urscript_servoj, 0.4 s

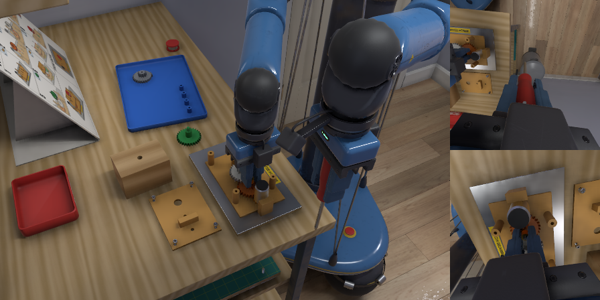R joints -12 10 83 0 -92 -34, 486 -127 55, 0 0 -100, 72 -69 0, 12. L joints -20 38 70 0 -108 150, 613 21 236, 1 0 -100, 77 64 0, 27. Torso joints 841. Base. Camera 1045 14 723, -66 -23 -72, -34 94 0
servoj([-0.2147, 0.1669, 1.4403, -0.0001, -1.6060, -0.5914]) # right
rq_move(223) # right
servoj([-0.3489, 0.6672, 1.2288, 0.0017, -1.8900, 2.6103]) # left
rq_move(183) # left
set_torso([0.841])
set_base([0.000, 0.000, 0.0000])

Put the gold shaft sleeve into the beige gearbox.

servoj([-0.2147, 0.1679, 1.4339, -0.0002, -1.6000, -0.5914]) # right
rq_move(174) # right
rq_move(254) # left
set_base([0.000, 0.000, -0.0001])
